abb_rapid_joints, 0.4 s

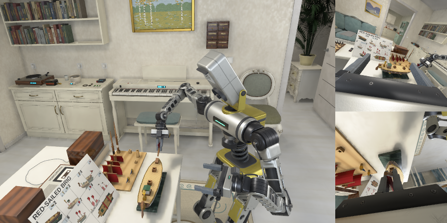R joints 81 104 -105 129 -80 40 140, 321 -313 908, 35 47 -81, -80 60 0, 11. L joints -3 24 33 136 -84 73 -26, 374 218 1103, 62 -78 -7, -77 -62 13, 110. Torso joints 420. Base. Camera 808 814 1725, -40 -81 -42, -89 46 -4
T_ROB_R: MoveAbsJ [81.0,103.6,-104.5,128.6,-79.9,40.1,139.7], vmax, fine, tool0;
T_ROB_R: g_MoveTo 10.5;
T_ROB_L: MoveAbsJ [-2.9,23.6,32.6,135.6,-83.7,73.3,-26.2], vmax, fine, tool0;
T_ROB_L: g_MoveTo 110.0;
Set_torso [420.2];
Set_base [0.0,0.0,0.0];

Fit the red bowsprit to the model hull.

T_ROB_R: MoveAbsJ [79.1,100.0,-106.4,127.4,-83.4,35.6,142.7], vmax, fine, tool0;
T_ROB_R: g_MoveTo 0.0;
Set_base [-0.2,0.0,0.0];
